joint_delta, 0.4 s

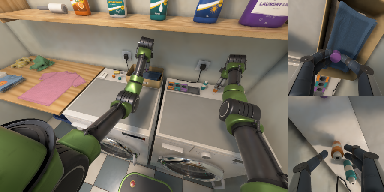R joints 9 70 36 -11 -68 -163, 844 -358 61, -1 0 -100, -91 42 1, 40, tips 0 -29 145, 12 28 146, -12 28 146. L joints -4 61 67 -11 -85 -167, 804 193 128, 6 1 -100, 98 21 6, 16, tips 0 18 145, 12 -16 146, -12 -15 146. Torso joints 427. Base. Camera 114 21 583, 66 19 -73, 27 -96 0

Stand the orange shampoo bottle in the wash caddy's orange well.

R500500500500500500489t500507500i500494500m500494500 L500500500500500500485t500481493i500518492m500516493 B500500500
